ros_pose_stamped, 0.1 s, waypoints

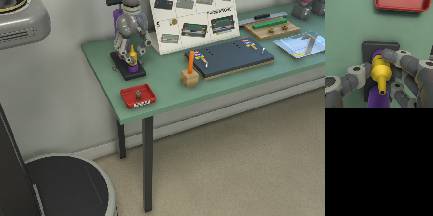R 460 44 92, 0 0 -100, -100 7 0, 28, tips 0 -22 174, 30 13 175, 0 29 179, -30 12 175. Base. Camera 27 -953 792, 37 65 -67, 88 -47 3
pose: {position: {x: 0.4595, y: 0.0445, z: 0.0916}, orientation: {x: 0.682, y: -0.731, z: 0.000, w: 0.001}}
gripper: {position: 0.0278}
thumb: {thumb_x: 0.0000, thumb_y: -0.0222, thumb_z: 0.1745}
index: {index_x: 0.0303, index_y: 0.0125, index_z: 0.1749}
middle: {middle_x: 0.0000, middle_y: 0.0288, middle_z: 0.1787}
ring: {ring_x: -0.0303, ring_y: 0.0116, ring_z: 0.1751}
base: {forward: 0.0000, left: 0.0000, turn_left: 0.000}

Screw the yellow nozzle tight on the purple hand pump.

pose: {position: {x: 0.4589, y: 0.0439, z: 0.0913}, orientation: {x: 0.589, y: -0.808, z: 0.001, w: 0.001}}
gripper: {position: 0.0131}
thumb: {thumb_x: 0.0000, thumb_y: -0.0109, thumb_z: 0.1702}
index: {index_x: 0.0303, index_y: 0.0138, index_z: 0.1754}
middle: {middle_x: 0.0000, middle_y: 0.0112, middle_z: 0.1746}
ring: {ring_x: -0.0303, ring_y: 0.0129, ring_z: 0.1755}
base: {forward: 0.0003, left: 0.0000, turn_left: 0.000}
